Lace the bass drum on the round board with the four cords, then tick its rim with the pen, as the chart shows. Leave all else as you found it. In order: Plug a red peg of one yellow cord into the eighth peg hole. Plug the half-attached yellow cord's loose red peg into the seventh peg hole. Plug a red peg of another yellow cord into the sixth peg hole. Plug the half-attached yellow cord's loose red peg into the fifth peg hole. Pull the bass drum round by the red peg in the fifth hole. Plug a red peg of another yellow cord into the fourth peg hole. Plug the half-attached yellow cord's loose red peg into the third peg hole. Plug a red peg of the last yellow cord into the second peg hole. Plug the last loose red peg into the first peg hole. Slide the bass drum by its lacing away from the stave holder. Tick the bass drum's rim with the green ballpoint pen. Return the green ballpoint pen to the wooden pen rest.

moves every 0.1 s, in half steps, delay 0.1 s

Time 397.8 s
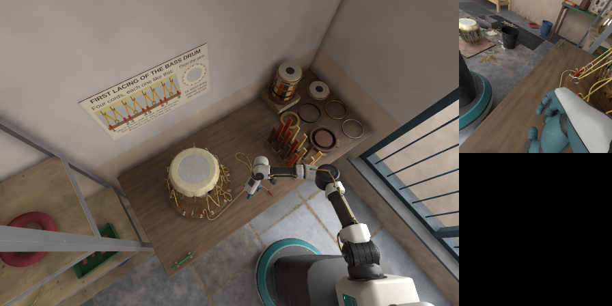C568 R551834326530594482427511433014t518527607i517567608m507544574r490540566l479539560e617750324

R605500535473508499500
R598502530478508499500
R571518519487506499500
R543536510494504501500
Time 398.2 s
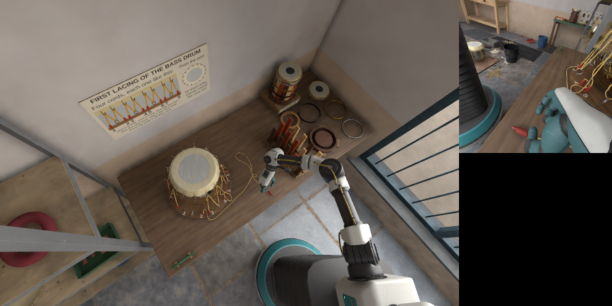C568 R569836333529590467423501436014t518527607i517567608m507544574r490540566l479539560e618743326

R519542498496502500500
R507534495
R500516496
hold
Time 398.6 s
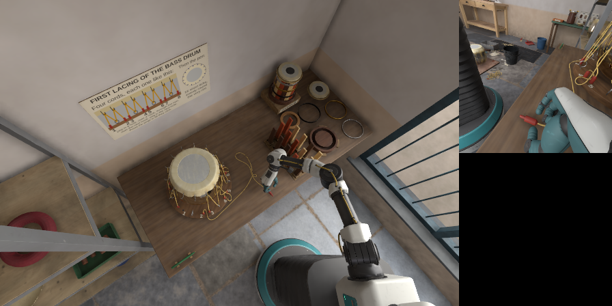C568 R571843333529589464423500436014t518527607i517567608m507544574r490540566l479539560e621755323

R501496497
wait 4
R500494496
hold
hold
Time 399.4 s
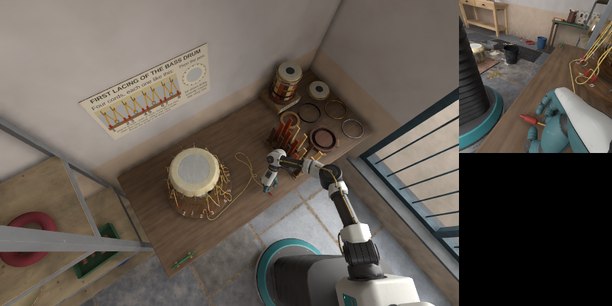C568 R571843333529589465423500436014t518527607i517567608m507544574r490540566l479539560e621755323

hold
R500498496
R499502492
R498504490
R497504488500502500500
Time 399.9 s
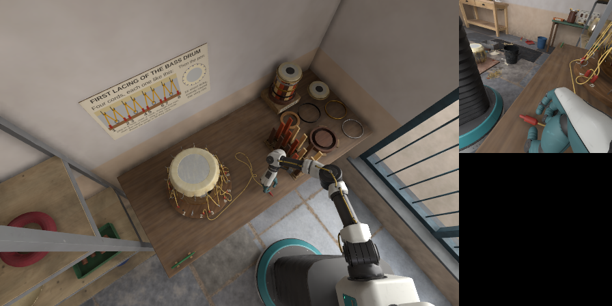C568 R571844332529589465423500436014t518527607i517567608m507544574r490540566l479539560e621756323

R496504491
R496506491503502501500
R496506491
R499504492500502500500
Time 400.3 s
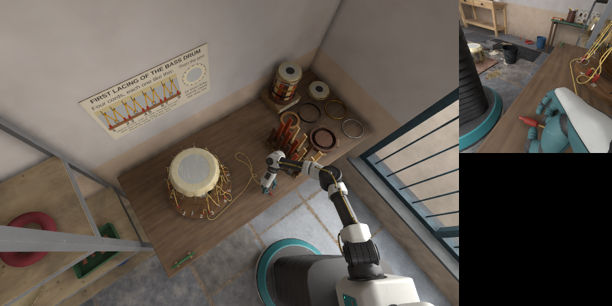C568 R569846331528589465422500437014t518527607i517567608m507544574r490540566l479539560e621758322

R497504493
R499506492
R499508492
R499506494
